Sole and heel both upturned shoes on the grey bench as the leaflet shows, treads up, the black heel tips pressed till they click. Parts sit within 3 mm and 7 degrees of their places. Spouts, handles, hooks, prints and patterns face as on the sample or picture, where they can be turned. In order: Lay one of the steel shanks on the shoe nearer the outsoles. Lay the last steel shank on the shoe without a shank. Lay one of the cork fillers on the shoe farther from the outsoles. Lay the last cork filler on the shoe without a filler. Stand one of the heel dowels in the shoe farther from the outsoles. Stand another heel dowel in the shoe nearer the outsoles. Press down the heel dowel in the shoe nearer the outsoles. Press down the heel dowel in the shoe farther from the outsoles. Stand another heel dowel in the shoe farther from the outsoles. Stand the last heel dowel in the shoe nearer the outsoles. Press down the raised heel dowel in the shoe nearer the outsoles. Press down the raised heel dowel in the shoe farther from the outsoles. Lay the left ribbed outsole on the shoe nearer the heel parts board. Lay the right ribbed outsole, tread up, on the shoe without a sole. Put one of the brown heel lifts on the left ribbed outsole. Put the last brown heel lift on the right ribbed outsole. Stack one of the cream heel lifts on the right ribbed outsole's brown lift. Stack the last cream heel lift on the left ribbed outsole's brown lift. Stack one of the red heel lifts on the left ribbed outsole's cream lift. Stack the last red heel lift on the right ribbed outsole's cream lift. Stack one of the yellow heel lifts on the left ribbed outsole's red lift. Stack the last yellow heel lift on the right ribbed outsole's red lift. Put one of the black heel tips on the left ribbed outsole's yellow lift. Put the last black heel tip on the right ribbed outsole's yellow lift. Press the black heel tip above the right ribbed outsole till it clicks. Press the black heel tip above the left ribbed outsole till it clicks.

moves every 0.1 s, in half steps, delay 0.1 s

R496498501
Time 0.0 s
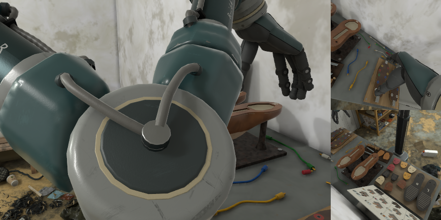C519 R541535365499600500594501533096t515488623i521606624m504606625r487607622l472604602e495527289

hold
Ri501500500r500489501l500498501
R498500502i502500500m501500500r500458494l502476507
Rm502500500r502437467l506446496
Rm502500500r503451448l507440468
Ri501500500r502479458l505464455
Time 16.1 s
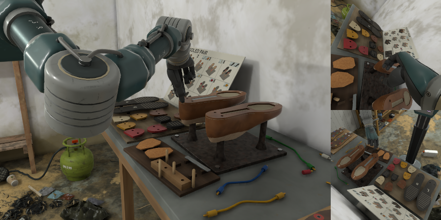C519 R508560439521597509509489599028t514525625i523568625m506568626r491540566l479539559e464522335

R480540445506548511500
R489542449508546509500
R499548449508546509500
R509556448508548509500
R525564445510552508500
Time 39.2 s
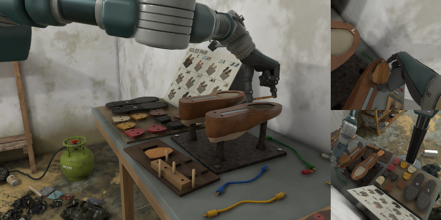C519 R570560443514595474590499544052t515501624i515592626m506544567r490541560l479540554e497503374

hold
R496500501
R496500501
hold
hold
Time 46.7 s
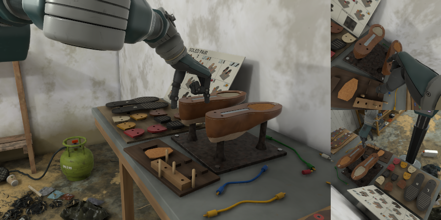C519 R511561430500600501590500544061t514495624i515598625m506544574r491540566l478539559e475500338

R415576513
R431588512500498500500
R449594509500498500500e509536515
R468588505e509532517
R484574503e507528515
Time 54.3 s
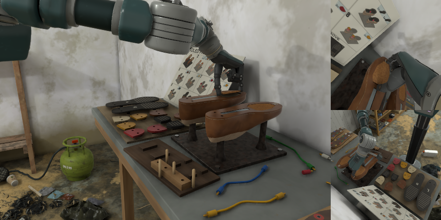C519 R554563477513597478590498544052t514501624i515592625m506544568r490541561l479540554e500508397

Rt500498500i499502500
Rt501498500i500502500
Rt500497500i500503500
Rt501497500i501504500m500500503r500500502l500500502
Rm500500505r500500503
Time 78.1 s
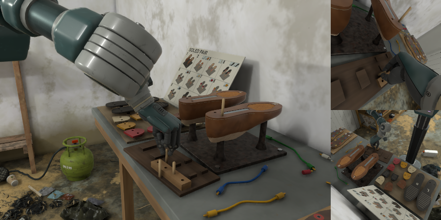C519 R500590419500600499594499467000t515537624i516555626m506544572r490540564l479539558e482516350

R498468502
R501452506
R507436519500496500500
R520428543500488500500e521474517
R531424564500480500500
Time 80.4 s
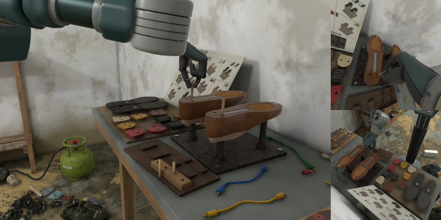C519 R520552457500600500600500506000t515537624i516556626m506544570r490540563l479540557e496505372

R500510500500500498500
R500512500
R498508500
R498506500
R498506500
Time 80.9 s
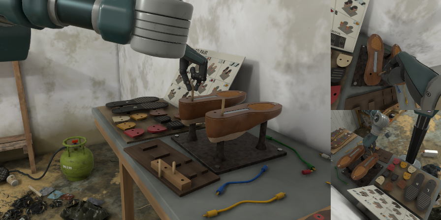C519 R520555457501600500600499506000t515537624i516556626m506544570r490540563l479540557e496506372

R498504500
Rt501504499r500501499
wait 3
Rt500502500i500499500
R496498503t499500500i500499500
Rt500499500i500501500
Rt500498500i500502500
Rt501497500
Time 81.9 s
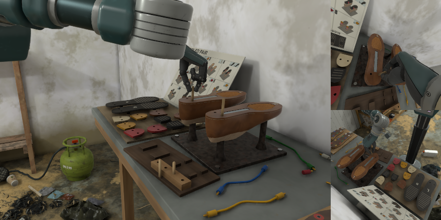C519 R520556457501600500600499506000t515536624i516557626m506544570r490541562l479540556e496506372

Ri500503500
Rt500497500i499505500m500500502r500500502l500500501
Rl500500502
Rt500498500m500500502
R498498500m500500502r500500502
R498492500l500499501
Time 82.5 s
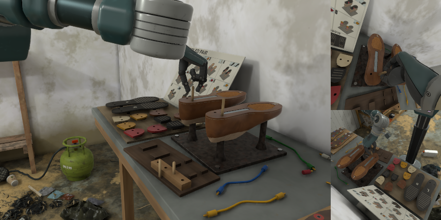C519 R520556457501600500600499506006t515531624i515562626m507544572r490541564l479540558e496506372

R498482500r500499501
R496470501m500500501r500499501
R496464501
R496468501
R496478501
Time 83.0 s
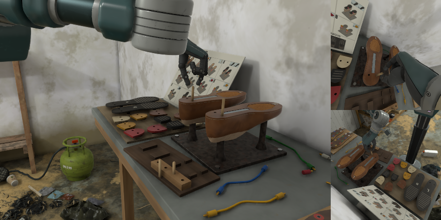C519 R520550457501600500600499506007t515531624i515562626m507544574r490540566l478539559e497505372

R498488500
hold
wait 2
Rt504501500i500505500m500500501
Rt527513497i499522501m499502517r500500505l500500501
Rt545531484i501552492m497527544r498510535l500499514
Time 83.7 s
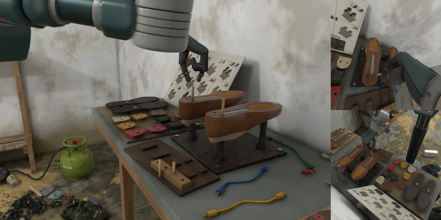C519 R521547457501600500600499506007t516531624i515563626m507544575r490540566l478539559e497503372

R496498501t544547469i506566477m495579543r494552553l493521540
Rt519554458i510550476m496604506r493595529l482565536
Rt496543465i509527480m501577482r495586498l481580508
Rt491523480i506511490m503532480l488554489
Rt490510493i503506494m503508492l498520488
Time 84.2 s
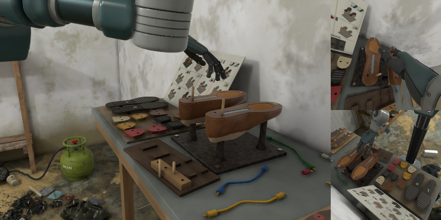C519 R520547457501600500600499506031t564598578i525639601m503649607r483633608l460610596e497503372

Rt493504499r499508492l500507493
R499504504500498498500t495502500r499507493l500505494
R502514510501494492500l500504496
R507526515503486481500
R512534520507476470500e491516483
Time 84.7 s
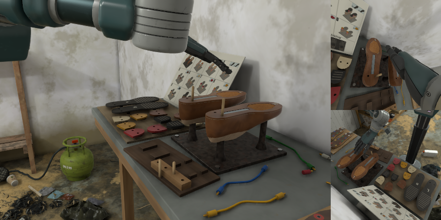C519 R521549458503600500600497508030t555604574i527644597m505653602r482645598l460622585e497504372

R514540522510468462500e485522474
R514544522513464457500e480528467
R512550522515466459500e478534469
R514558522514470465500
R511558518512480476500
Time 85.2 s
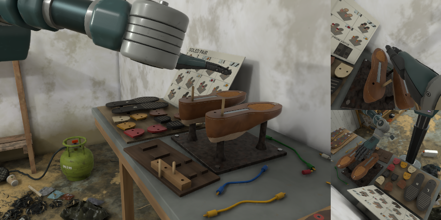C519 R526559464533593514588464532030t555604574i527644597m505653602r482645597l460623585e493511366

R506546509506490489500
R501530504
R498520502
R496518501
R498514500
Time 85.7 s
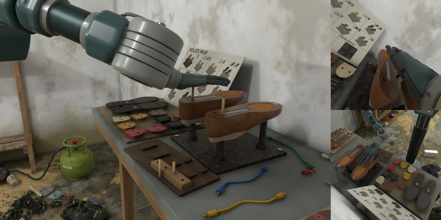C519 R528571466541588522580453538030t555604574i527644597m505653602r482645597l460623585e491518366

R498516500
R496520501
R494526501
R494536499e499510506
R496544499
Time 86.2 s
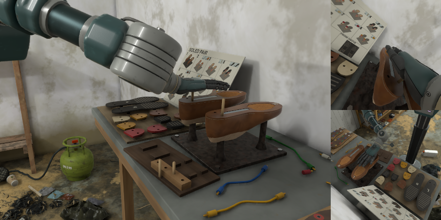C519 R528574467541588522580453538030t555604574i527644597m505653602r482645597l460623585e490519366

R500544500
R500540498
R498538498
R498540498
R498540498
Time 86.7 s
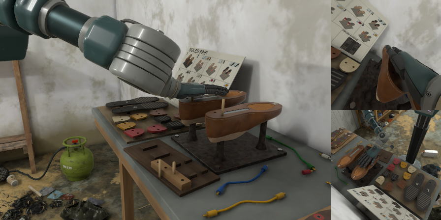C519 R528578467541589521580454539030t555604574i527644597m505653602r482645597l460623585e491520368

hold
hold
R498528498
R498514498
R500488500
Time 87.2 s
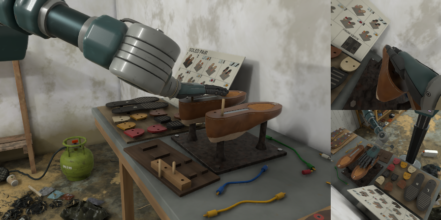C519 R527578466539590520581456540030t555604574i527644597m505653602r482645597l460623585e491520367

R500462500
R500452500e502480489
R496460499
R500478488
R510490474
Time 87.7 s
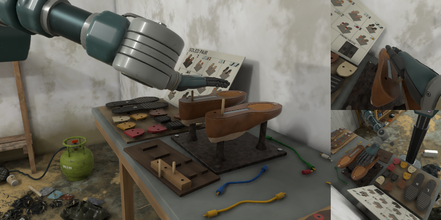C519 R528570466541589522580454538030t555604574i527644597m505653602r482645597l460623585e491516365

R524498449
R534500427
R542500412e466466431
R543498407e464460433
R542498412
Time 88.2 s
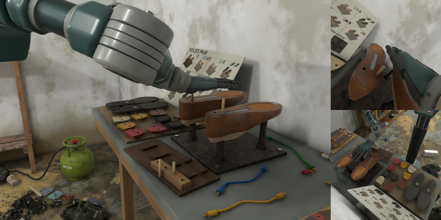C519 R535570451541588522580453538030t555604574i527644597m505653602r482645597l460623585e485511353

R539500418
R528498440
R518500462
R506506485
R499512496
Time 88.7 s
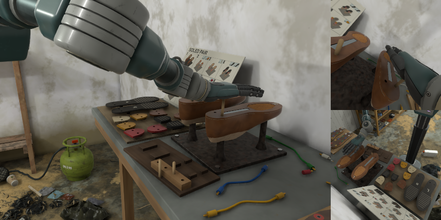C519 R544569433541588522580453538030t555604574i527644597m505653602r482645597l460623585e478505341

R498514500
R498516502
R496518503
R494522501
R494530499
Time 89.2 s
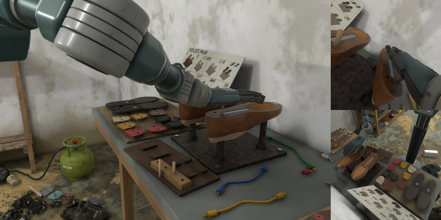C519 R545573432541588522580453538030t555604574i527644597m505653602r482645597l460623585e478507342

R494542499
R498546500
R498542500
R498538500
R496542499
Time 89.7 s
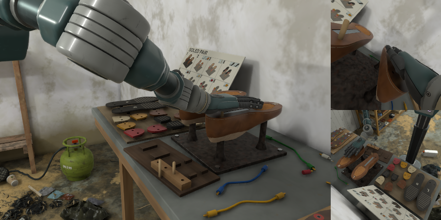C519 R544577432541589521580454539030t555604574i527644597m505653602r482645597l460623585e479509343

hold
R498542500
hold
hold
R498528500
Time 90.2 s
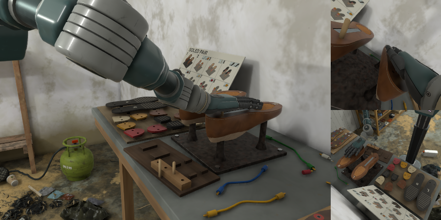C519 R544578432540589520580455540030t555604574i527644597m505653602r482645597l460623585e479509344

R498510498506502499500
R495478493503502504500
R489442486498502511500e485458474
R482420481491500520500e486446476
R476422480485500529500
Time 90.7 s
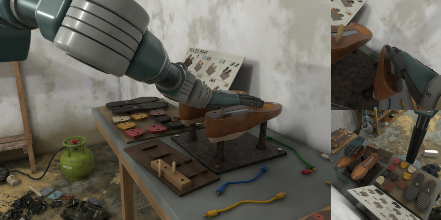C519 R543573430535592518583461539030t555604574i527644597m505653602r482645597l460623585e478504341

R476428480482498536500
R480426479480498538500
R480432481483498533500
R482450487488498524500
R485470493494500513500
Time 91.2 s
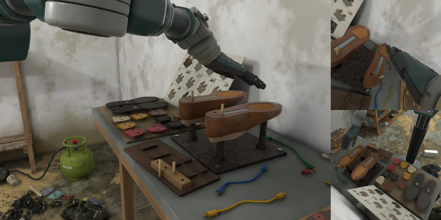C519 R537553423504600502590496544030t555604574i527644597m505653602r482645597l460623585e476494338

R491486497497500505500
hold
hold
hold
hold
hold
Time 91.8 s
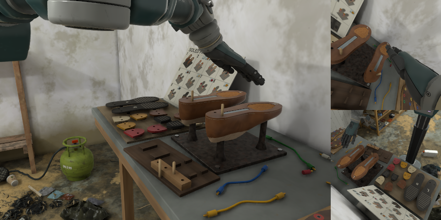C519 R536550422500600500590500544030t555604574i527644597m505653602r482645597l460623585e476493338

R498500500
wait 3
Rt502499501i499498502m500499500
Rt517483510i496491509m499482514r501493507l500499501
Rt522456528i492479518m499436523r502458523l502482514
Rt503428542i491474520m500402493r505413508l510441516
Rt461412540i493476515m502417458r507409464l517422487
Rt441426521i496481509r505445446l514442460
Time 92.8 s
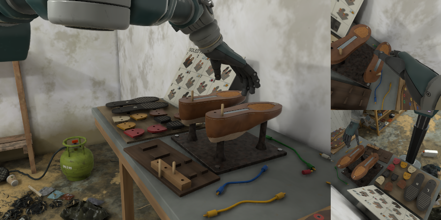C519 R536550422500600500590500544026t576562602i519624614m500583623r484595620l464597602e476493338

Rt454457504m502492479r503485462l512479461
Rt478481497i500498501m500498493l505498485
Rt492494498m500500495l502500495
Rl501500497
Rt498505501i500498501
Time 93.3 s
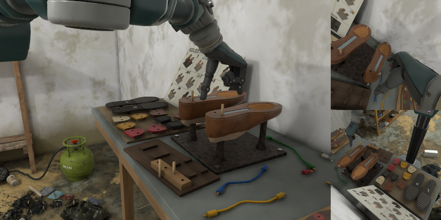C519 R536550422500600500590500544070t517488623i515605624m506543576r490540566l479539562e476493338

R496492503t500511501i500492501l500500499
R496482501t500515501i500489501
R491462497t500513500i500488500
R485448493t500511500i500487500
R462476478t500513500i500487500
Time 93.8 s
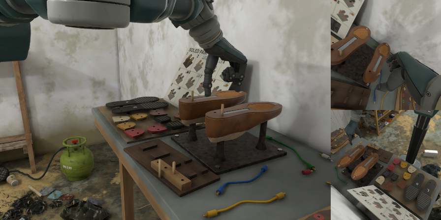C519 R536545422500600500590500544047t515505624i515591625m506544575r490540566l479539559e475492337

R440522458t500514500i500487500
R428562447t500511500i500487500
R428578449t500509500i500488500
R434586457t500508500i500489500
R438588460t500509500i500491500
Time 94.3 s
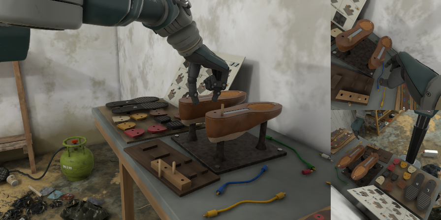C519 R520556411500600500590500544019t515522625i515570625m506544575r490540566l479539559e460492326

R441590462500500502500t500503500i500496500
R445590461t500504500i500497500
R454580467t500503499i500496499m500500499
R466568477t500501500i500499500m500500499
R480550487t500503499i500497499
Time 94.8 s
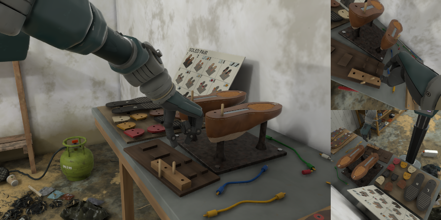C519 R507578401500600500590500544008t515530624i516562625m506544574r490540566l479539559e454491323

R491534495t500509498i501492498m500500498r500501498l500500498
R496516501t500501500i499500500m500500501r499500500l499500500
Rt500504499i500497499m500500499r500500499l500500499
Rt499496501i499505501m500500501r500500501l500500501
Rm500500501
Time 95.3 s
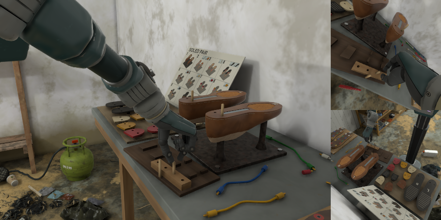C519 R505584400499600500590501544002t515534623i516559624m506544573r490540565l478539559e456492324

Rt500496501
hold
hold
hold
R497510507
R494522511
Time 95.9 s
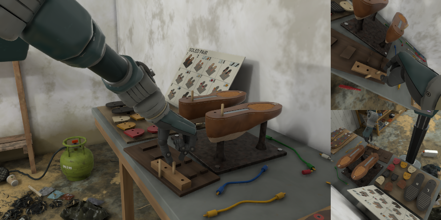C519 R505584400499600500590500544007t515531624i515562625m506544574r490540566l478539559e456492324

R494528513
R494524511
R493514507
hold
hold
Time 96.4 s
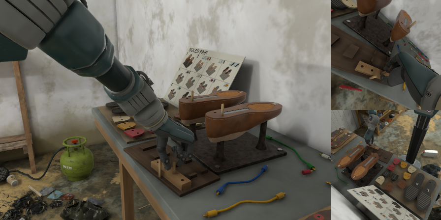C519 R504590402499600500590501544007t515531624i515562625m506544574r490540566l478539559e460495326

R498498500
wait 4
R500498500
hold
hold
R496500501500502500500
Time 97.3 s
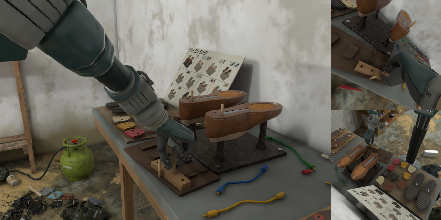C519 R504590402499600500590501544007t515531624i515562625m506544574r490540566l478539559e460495326

hold
Rt500503500i500499501
Rt500505500i500497501
Rt500505500i501496500
Rt500504500i501494500
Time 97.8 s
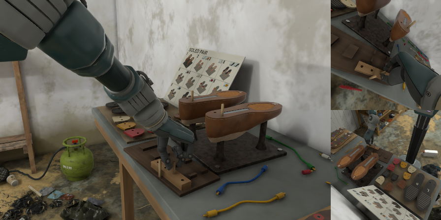C519 R504590402499600500590501543003t515534624i515561626m506544574r490540566l478539559e460495326

Rt500504500i501494500
Rt499504500i500495500
Rt500501499i500497499
Rt500503498i500496498m500500498r500500498l501500499
Rm500500497r500500497l501501498
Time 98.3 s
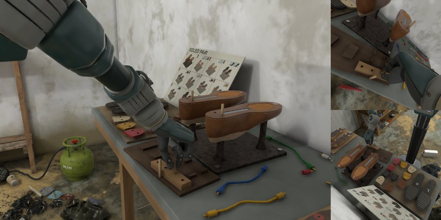C519 R504590402499600500590501543000t515536625i516556626m506544574r490540566l478539559e460495326

R498498500t501505499i501496499m500500497
R498496500m500500497r500501498l500500498
R498488502
R498476502
R498454502500498500500
